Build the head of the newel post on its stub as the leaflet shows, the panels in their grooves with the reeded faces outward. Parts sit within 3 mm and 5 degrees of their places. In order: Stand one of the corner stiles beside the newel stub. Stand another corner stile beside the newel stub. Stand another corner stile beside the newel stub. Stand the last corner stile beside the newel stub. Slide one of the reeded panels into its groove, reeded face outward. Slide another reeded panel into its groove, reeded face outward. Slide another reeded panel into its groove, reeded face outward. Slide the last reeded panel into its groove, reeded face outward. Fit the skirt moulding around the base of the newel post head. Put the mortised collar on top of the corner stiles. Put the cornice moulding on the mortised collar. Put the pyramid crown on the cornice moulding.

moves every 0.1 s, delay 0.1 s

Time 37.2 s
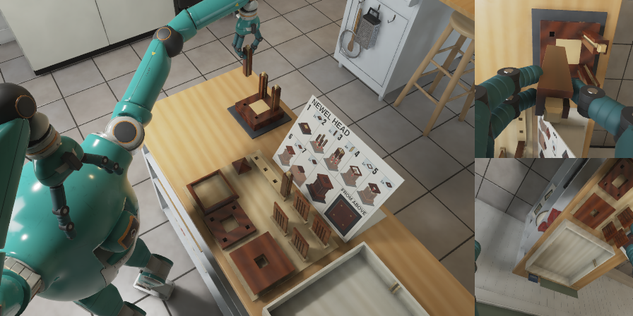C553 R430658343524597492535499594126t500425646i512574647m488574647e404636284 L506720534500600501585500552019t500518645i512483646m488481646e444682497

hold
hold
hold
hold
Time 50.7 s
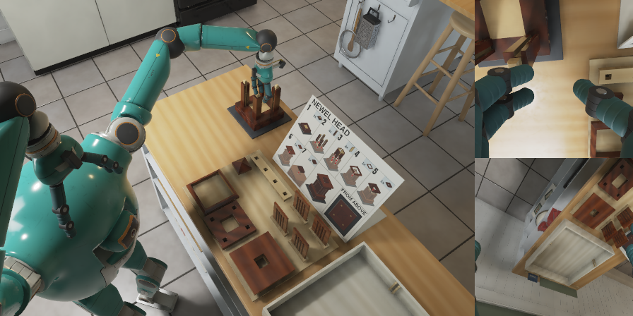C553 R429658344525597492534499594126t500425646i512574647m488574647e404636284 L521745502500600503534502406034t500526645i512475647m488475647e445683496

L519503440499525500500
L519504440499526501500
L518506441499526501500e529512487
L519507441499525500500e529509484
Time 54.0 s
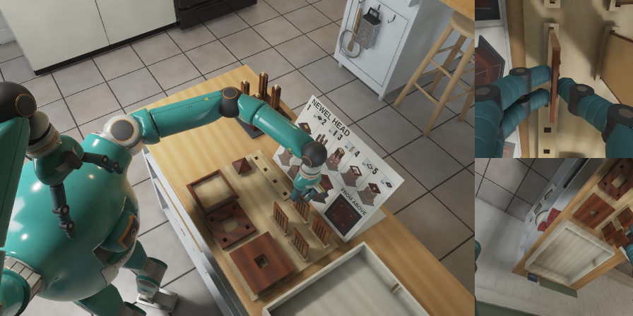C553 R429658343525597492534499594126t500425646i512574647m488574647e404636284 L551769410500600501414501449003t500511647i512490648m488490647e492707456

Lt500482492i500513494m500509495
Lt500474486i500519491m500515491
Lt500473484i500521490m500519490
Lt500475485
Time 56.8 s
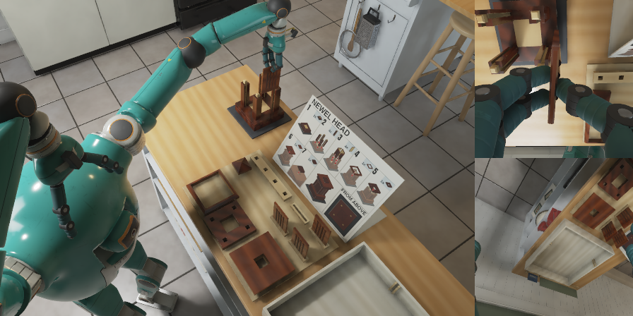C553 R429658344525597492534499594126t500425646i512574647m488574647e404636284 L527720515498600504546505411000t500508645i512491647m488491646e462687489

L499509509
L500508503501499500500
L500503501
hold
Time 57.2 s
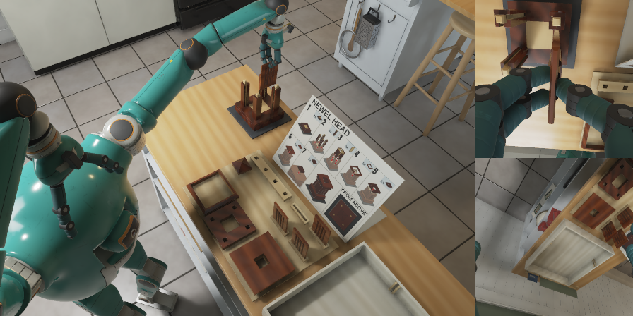C553 R429658343525597492534499594126t500425646i512574647m488574647e404636284 L526722521497600505552505415000t500508645i512491647m488491646e463687488

hold
L500501499500500499500
L500502499499499499500
L499503499499499499500
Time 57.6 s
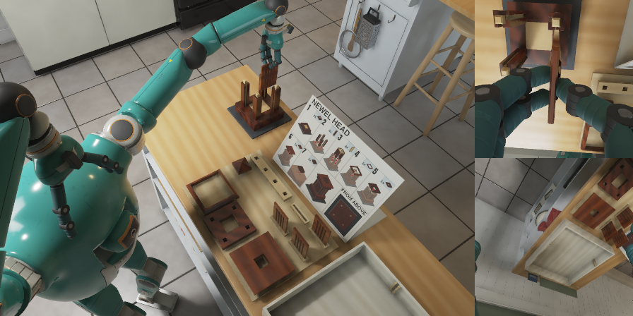C553 R429658343525597492534499594126t500425646i512574647m488574647e404636284 L526723520498600505553505415000t500508645i512491647m488491646e462687489

L500504499
L499507500500500499500
L500510500
L500510500
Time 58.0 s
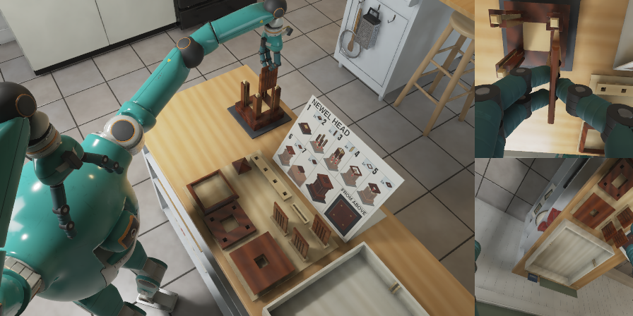C553 R429658343525597492534499594126t500425646i512574647m488574647e404636284 L526725520500600504553504415000t500508645i512491647m488491646e460688490

L500509500
L500509500499500500500
L500511500
L500514500
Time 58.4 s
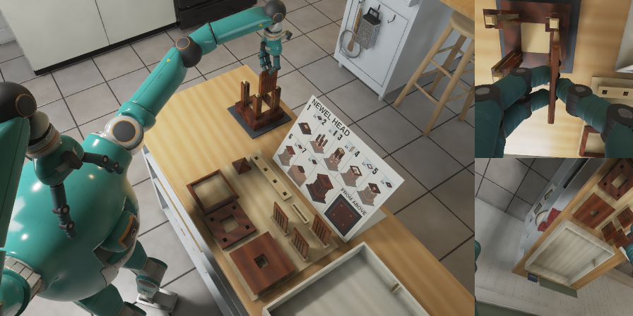C553 R429658343525597492534499594126t500425646i512574647m488574647e404636284 L526729520500600503553503415000t500508645i512491647m488491646e458688492

L500517500
L500522500
L500526500
L499529500
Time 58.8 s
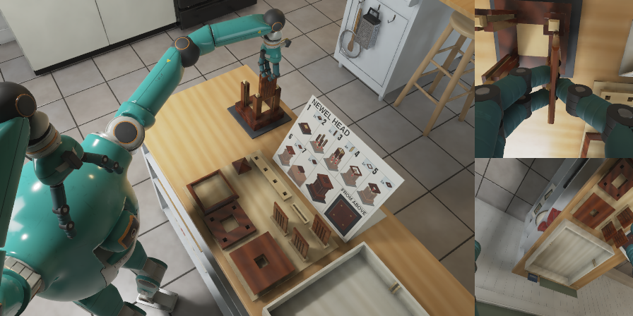C553 R429658343525597492534499594126t500425646i512574647m488574647e404636284 L526738520500600504553503415000t500508645i512491647m488491646e456689493

L499530500
L500530501
L500527501
L500522500
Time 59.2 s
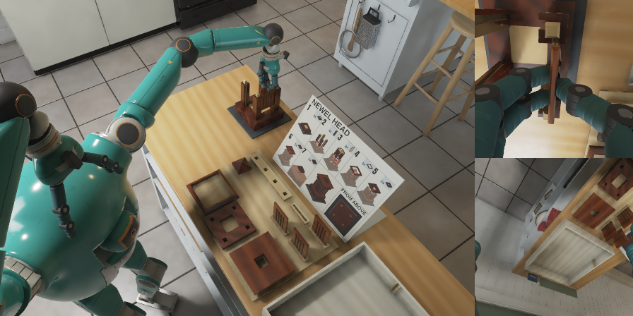C553 R429658343525597492534499594126t500425646i512574647m488574647e404636284 L526751521500600504553503415000t500508645i512491647m488491646e455690494

L500515500
L500511500
L500508500
L500504500
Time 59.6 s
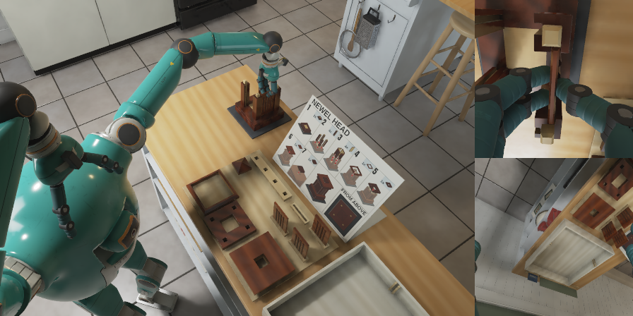C553 R429658343525597492534499594126t500425646i512574647m488574647e404636284 L526758521500600504553503415000t500508645i512491647m488491646e455691494

hold
L500500500500499500500t500476487m500520490
hold
hold
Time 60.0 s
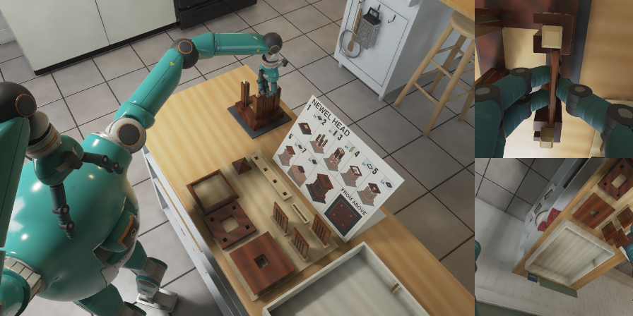C553 R429658343525597492534499594126t500425646i512574647m488574647e404636284 L526758521500600504554503416000t500508645i512491647m488491646e455692494

L500501500t500482491i500516493m500515493
L500502500t500494497i500506498m500505498
Lt500501500i500499500m500499500
Lt500502500i500498500m500498500
L500501500t500503500i500497500m500497500
L500498500t500503500i500496500m500496500
L500488500t500512500i500489500m500488500
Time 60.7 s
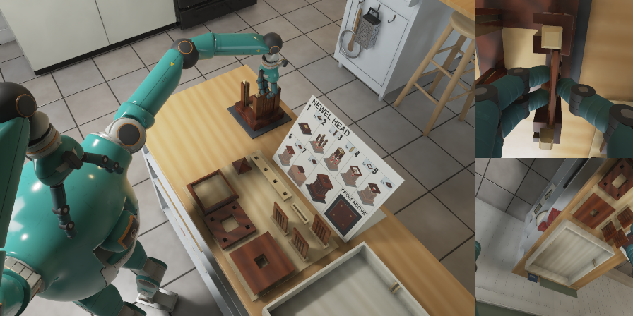C553 R429658343525597492534499594126t500425646i512574647m488574647e404636284 L526759521500600504554503416005t500511646i512489647m488489647e456692494

L501477498t500514500i500486500m500487500
L503472489500496500500
L506473476500492500500i500494499
L512480458500487500500
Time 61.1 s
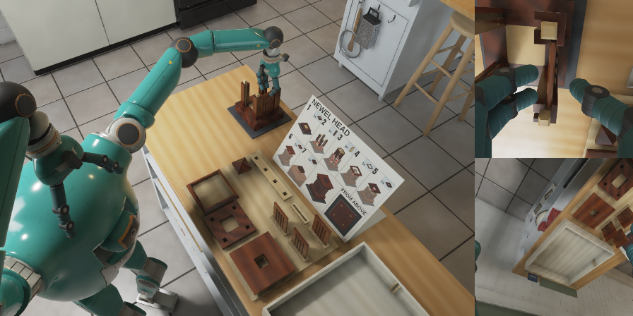C553 R429658344525597492534499594126t500425646i512574647m488574647e404636284 L526750519500600504556503417030t500524646i512477647m488477647e455690494

L516489445500482500500
L518496438500479500500
L518499437499478500500
L518501436499478500500
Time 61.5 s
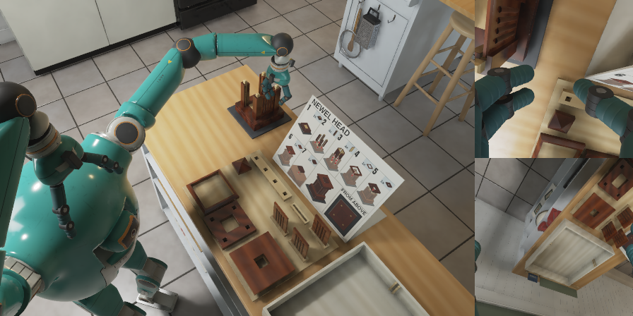C553 R429658343525597492534499594126t500425646i512574647m488574647e404636284 L533745497500600504574503433034t500526646i512475646m488475647e458690492

L518502437499479500500
L518504437499479500500
L518505437499479500500e528508477
L518505437499478500500e529507473
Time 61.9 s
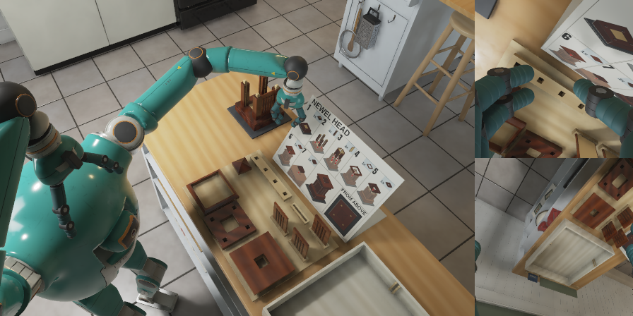C553 R429658343525597492534499594126t500425646i512574647m488574647e404636284 L541746469499600502592502460034t500526646i512475646m488475647e469695486

L518505437500478499500
L518507437500478499500
L518508438499479499500
L518509437499479500500
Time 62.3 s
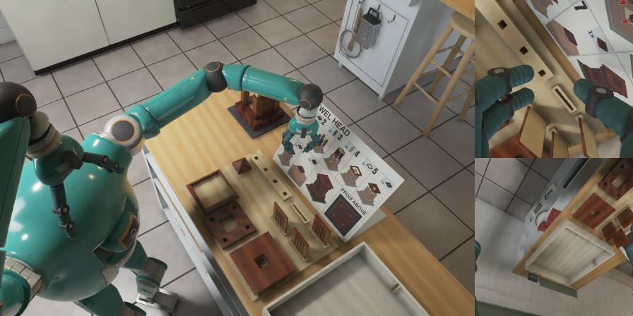C553 R429658343525597492534499594126t500425646i512574647m488574647e404636284 L549748441500600502600501491034t500526646i512475646m488475647e482698472

L518509438499479500500
L518509438500479499500
L517510441500480499500
L515510447500482499500
